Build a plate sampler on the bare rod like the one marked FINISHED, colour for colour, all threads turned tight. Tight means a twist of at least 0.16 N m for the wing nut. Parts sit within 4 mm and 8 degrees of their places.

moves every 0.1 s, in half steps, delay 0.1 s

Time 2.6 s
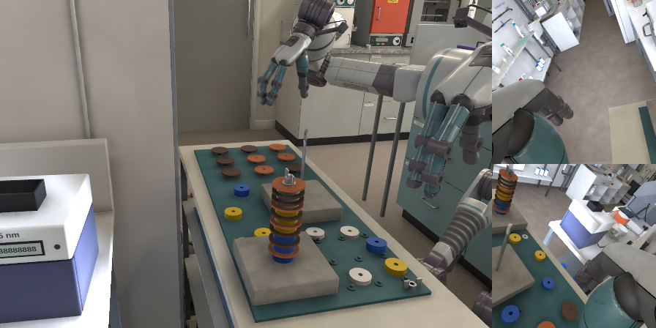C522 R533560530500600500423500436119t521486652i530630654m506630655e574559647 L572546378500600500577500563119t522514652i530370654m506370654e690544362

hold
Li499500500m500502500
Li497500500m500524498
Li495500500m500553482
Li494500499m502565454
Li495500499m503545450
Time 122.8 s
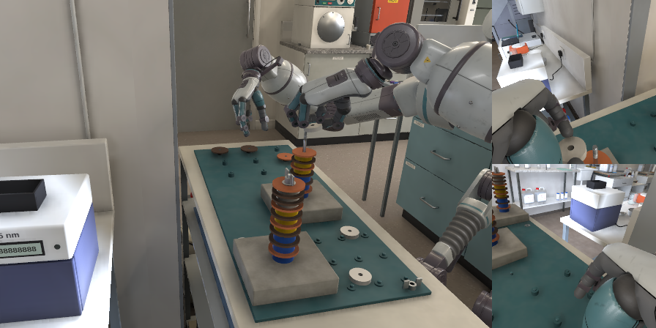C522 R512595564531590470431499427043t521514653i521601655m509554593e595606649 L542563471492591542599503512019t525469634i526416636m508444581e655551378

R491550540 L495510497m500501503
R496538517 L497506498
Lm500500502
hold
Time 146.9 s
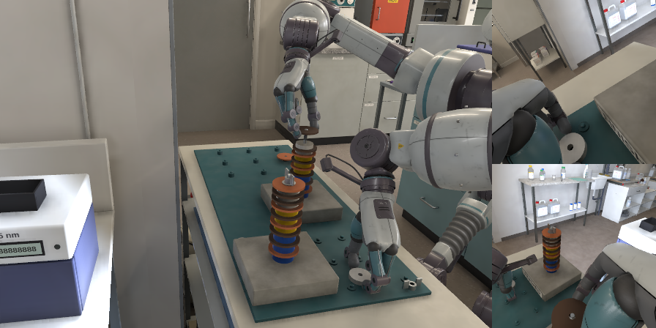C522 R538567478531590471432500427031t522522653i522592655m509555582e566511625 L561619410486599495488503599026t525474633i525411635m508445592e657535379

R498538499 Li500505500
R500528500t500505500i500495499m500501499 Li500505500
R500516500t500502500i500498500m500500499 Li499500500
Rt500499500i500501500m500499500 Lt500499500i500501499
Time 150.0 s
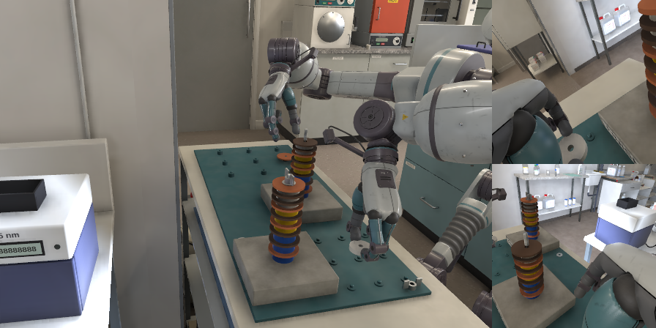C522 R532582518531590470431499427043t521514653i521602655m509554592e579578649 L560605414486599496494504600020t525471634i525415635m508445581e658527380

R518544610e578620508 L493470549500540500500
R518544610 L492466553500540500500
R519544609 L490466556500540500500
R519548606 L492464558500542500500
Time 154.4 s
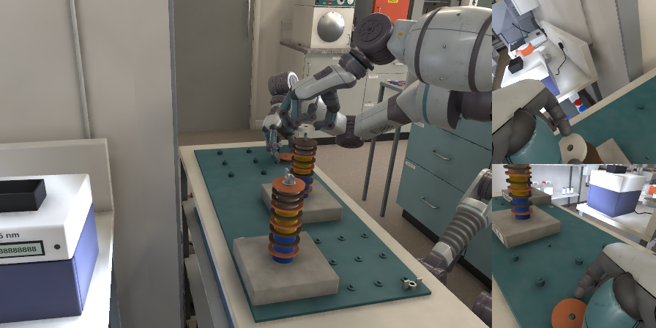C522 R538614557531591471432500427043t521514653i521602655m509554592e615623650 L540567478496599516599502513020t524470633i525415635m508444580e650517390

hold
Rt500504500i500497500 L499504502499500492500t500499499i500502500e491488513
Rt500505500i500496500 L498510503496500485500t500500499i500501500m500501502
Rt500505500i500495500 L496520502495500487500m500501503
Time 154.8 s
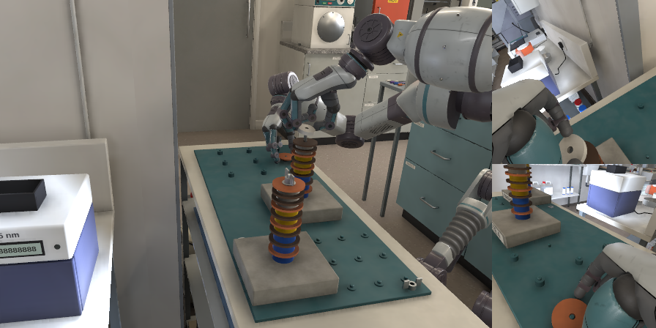C522 R538614557531591471432500427042t521515653i521601655m509554592e615623650 L540568478498599516599500513020t524470633i526416635m508444580e650517390

Rt500504500i500495500 L497530500m500501503
Rt500504500i500495500 L501528498t500499500i500502500m500500502
Ri500494500 L501522498
Rt500503500i501494500 Li500501500m500500499
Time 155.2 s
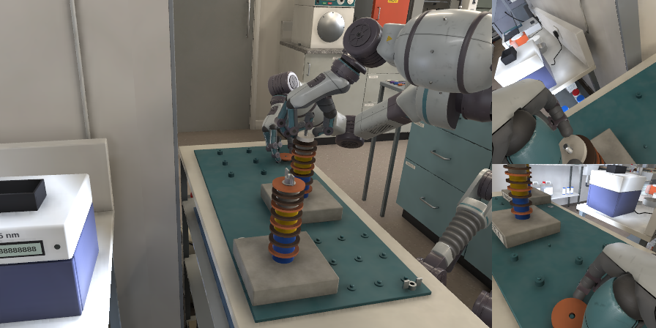C522 R538614557531591471432500427033t521520653i521595655m509554592e615623650 L540573479504599514599494513020t524471633i525416635m508446584e647517392

Rt500502500i500497500 Lt500501500i500499500
Rt501506499i501495499m500500497
Rm500499496 L500502500t500502500i500499500
Rt501507499i501493499m500500496 Lt500502500i500498500
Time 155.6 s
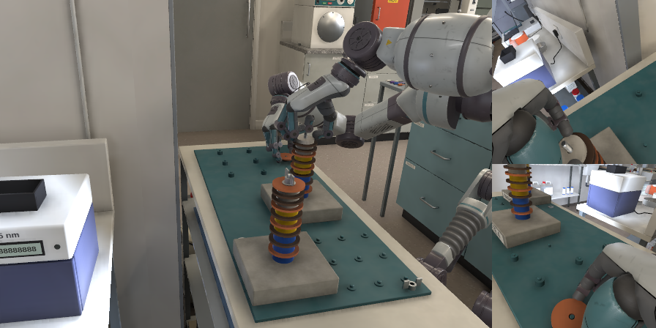C522 R538614557531591471432500427032t521521653i522593655m509554592e615623650 L540574479504599514599494513021t524471633i525415636m508446583e647518392

Rm500500496 Lt500504500i500496500
Rm500500496 Lt500504502i499493499m500500503
Rm500500496 Lt500503501i499493500m500500506
Lt500501500i499495500m500500507
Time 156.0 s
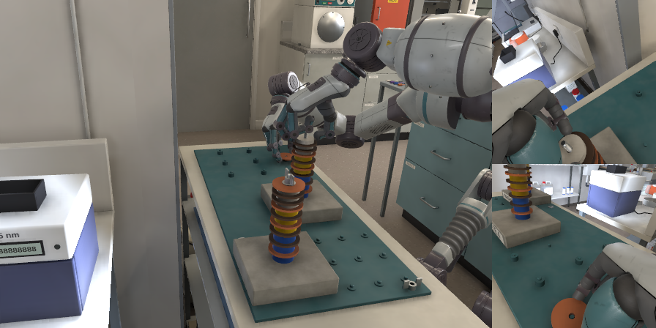C522 R538614557531591471432500427031t522522653i522592655m509554586e615623650 L540574479504599514599494513027t524475633i525411635m508446584e647518392

Rm500501497 Li500499500m500500506
Li500501500
Lm500500502
hold
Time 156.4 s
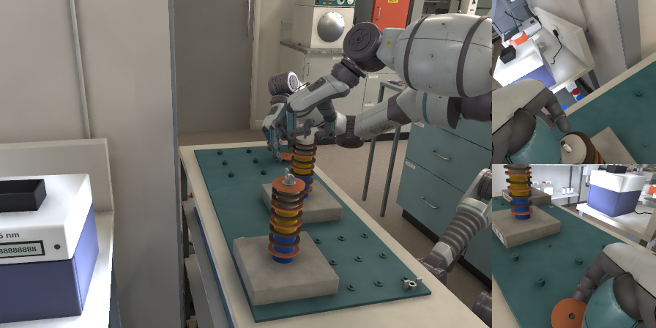C522 R538614557531591471432500427031t522522653i522592655m509555582e615623650 L540574479504599514599494513029t524476633i524408635m508446592e647518392

L500498497
L503494482
R500498500 L506488463
R501488498 L513484436e540500467
R501474498 L521482417e552498461
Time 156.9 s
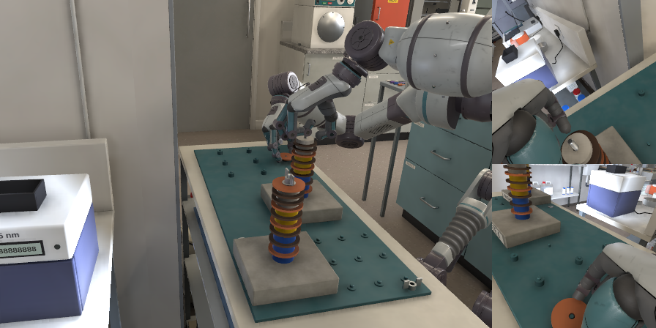C522 R538614557531591471432500427031t522522653i522592655m509555582e615623650 L540573475504599514599494513029t524476633i524408635m508446592e649518390

R499450494 L540474415497500500500e568490455
R499432484 L557466422492500501500e574484457
R496424461 L568458431489500502500e579478460
R493428437 L573458434489502502500e582478462
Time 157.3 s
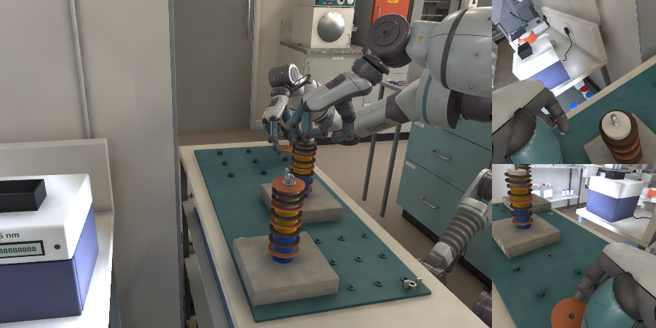C522 R537605555531591471432500427031t522522653i522592655m509555582e610619650 L547568459503599511599496513029t524476633i524408635m508446592e662517382

R490434417 L575458435489502502500e585478466
R487440410 L571458437489500502500e582482470
R488444409 L561464445492500501500e570488476
R488442409 L546472459493500500500e557490481
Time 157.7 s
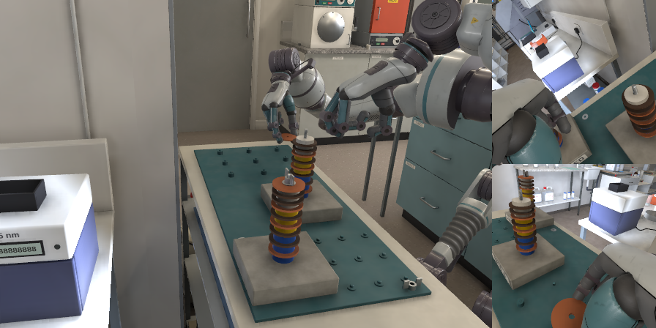C522 R535591540531591472432500427031t522522653i522592655m509555582e594604650 L562559445500600503599499513029t524476633i524408635m508446592e679513374

R487442408 L526484477
R485444409
R484446411
R486446412
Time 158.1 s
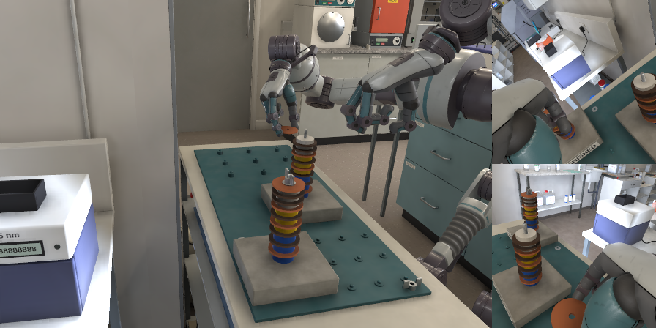C522 R533579522531591472432501427031t522522653i522592655m509555582e580579649 L568555439500600500599500513029t524476633i524408635m508446592e687511372

R489446412
R489446412
R490446410e473342447
R493448409
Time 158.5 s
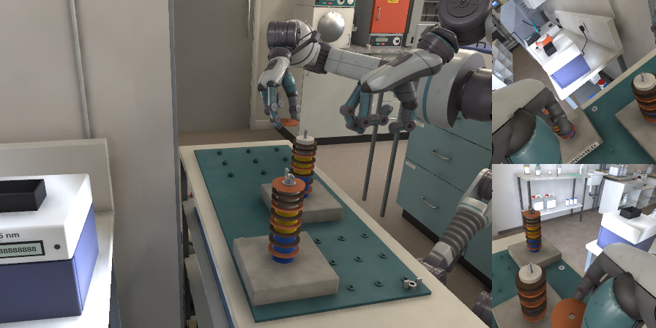C522 R530568504531591472432501427031t522522653i522592655m509555582e571543643 L568555439500600500599500513029t524476633i524408635m508446592e686511372

R506466419
R520484436
R519500462
R507508483
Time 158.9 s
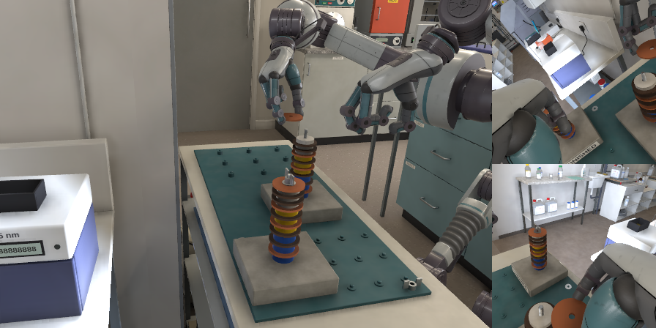C522 R531561487531591472432501427031t522522653i522592655m509555582e567520632 L568556439500600500599500513029t524476633i524408635m508446592e686511372

R497510493
R495510497
R497506498
hold
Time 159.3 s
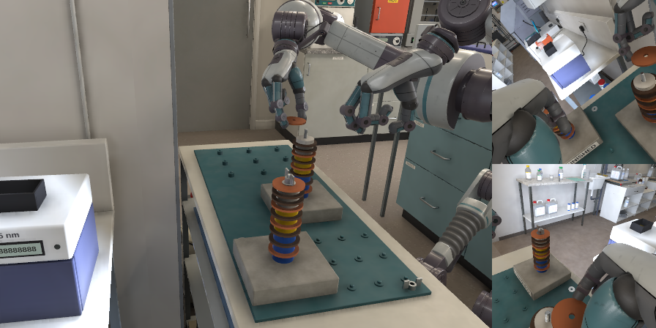C522 R531562485531591471432500427031t522522653i522592655m509555582e566518630 L568555439500600500599500513029t524476633i524408635m508446592e686512372

hold
hold
R513500492
R527500482498500499500
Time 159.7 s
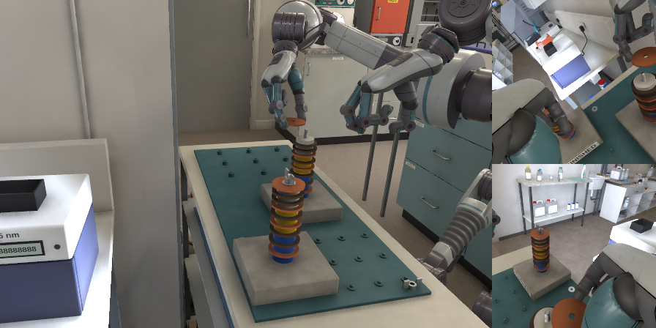C522 R532563484531591471432500427031t522522653i522592655m509555582e566518630 L568555439500600500599500513029t524476633i524408635m508446592e686512372

R534498475
R530498477
R523498484
R513500492
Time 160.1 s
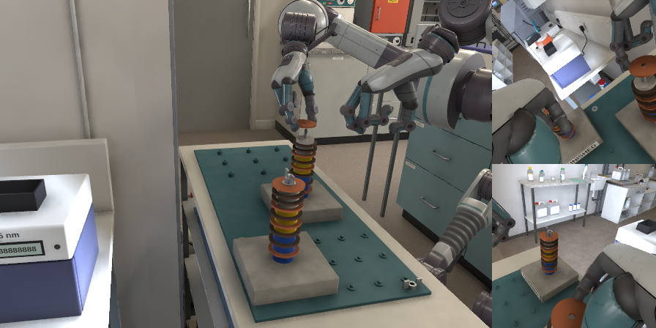C522 R538562480531590470432500427031t522522653i522592655m509555582e566515628 L568555439500600500599500513029t524476633i524408635m508446592e686512372

R502504497
R498508496
R498510496
R499508494
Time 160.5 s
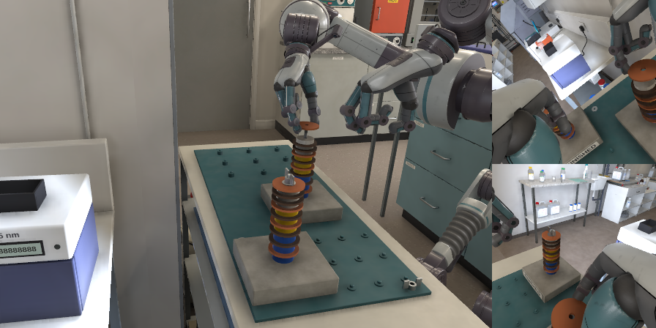C522 R538563479531590470432500427031t522522653i522592655m509555582e566514627 L568555439500600500599500513029t524476633i524408635m508446592e686512372

R501508496
R500506497
hold
hold
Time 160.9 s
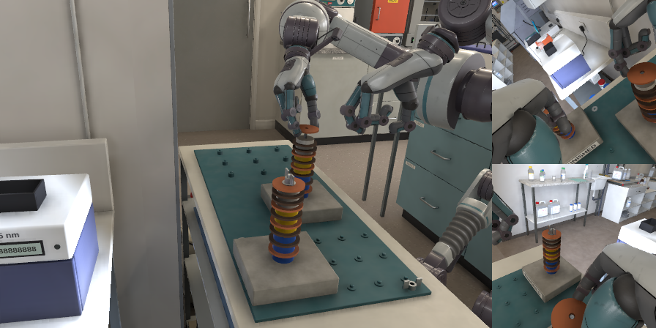C522 R538565478531590470432500427031t522522653i522592655m509555582e566514626 L568555439500600500599500513029t524476633i524408635m508446592e686512372

hold
R500504500 L474522499t500497500i500504500
R500510500 L447544499499500502500t500493500i501505500
R497518500 L422564499t500491500i501505500e440526512
R497524500 L413568498t500496500i501505500e435530516
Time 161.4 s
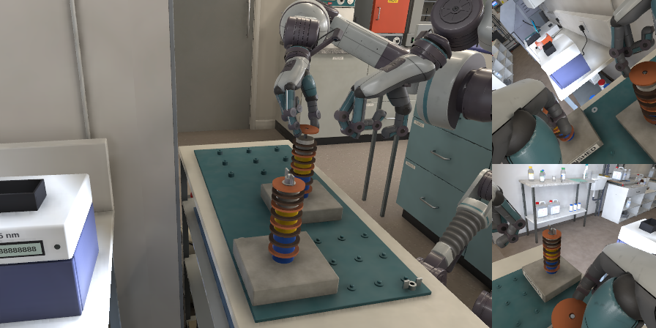C522 R538566478531590470432499427031t521522653i522592655m509555582e565514626 L561561439500600500599500513023t524472633i525412635m508446592e679515373

R500520500 L412572497500500503500i500505500e434534517
R502516501t501505500i500495499m500501499 L413572498t500499500i500503500
R500508500t500502500i500498500m500500499 L413570498499500504500t500498500
R500504500t499500500i500501500m500499500 L411572499t500501500i500501500
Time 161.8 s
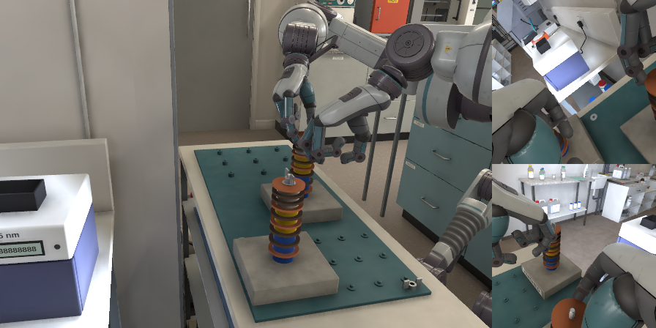C522 R538570478531590470432500427031t522522653i522592655m509555581e565515626 L546573439500600500599500513017t524469633i526417635m508446592e668520376

Rt500499500m500499501 L409572497t500499499i500503499m500500498e433540529
Ri500501500 L412572497498500503500t500501500i500500501m500500501e434540532
Rt500499500i500501500 L412570497t500498500i500501500m500500499e437542534
R499498502t500497500i500503500 L413572498499500504500i500499500m500500501e435548537
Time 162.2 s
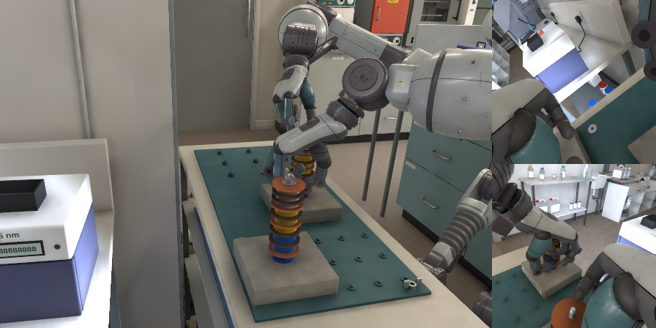C522 R538570478531590470432500427033t521520653i522594655m509554582e565515626 L527588439499600500599501512015t524467633i526419635m508446592e654529382

R486496512t500494500i500507500m500500503 L416578498t500499500e440554536
R472488527m500500507 L423578498499500504500e446554535
R454484548m500500508 L447576499e463546525
R446480563502500501500m500500506 L470562501
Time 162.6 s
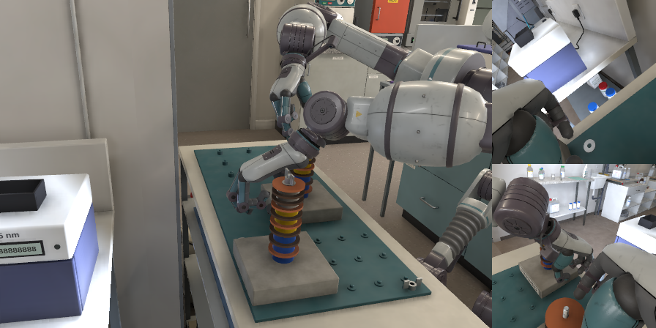C522 R536569481531590470432500427041t521515653i522600655m509554585e565517628 L511603438498600500599502512014t524466633i526418635m508446592e642539390

R457478572507500507500m499500504 L490538500
R476476573516500516500
R492470582523500523500
R497466591525500527500
